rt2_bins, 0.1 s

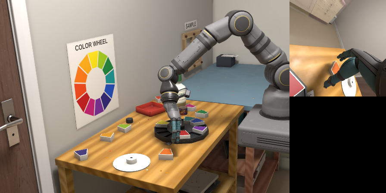R 363 326 68, 8 5 -100, -58 82 0, 77, tips 13 -6 105, 18 84 105, 3 84 105. Base. Camera -123 1344 552, 48 -83 -29, -87 -49 -6

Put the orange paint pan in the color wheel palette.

0 129 135 124 127 131 118 10 128 128 128 128 128 128 128 128 128 128 128 128
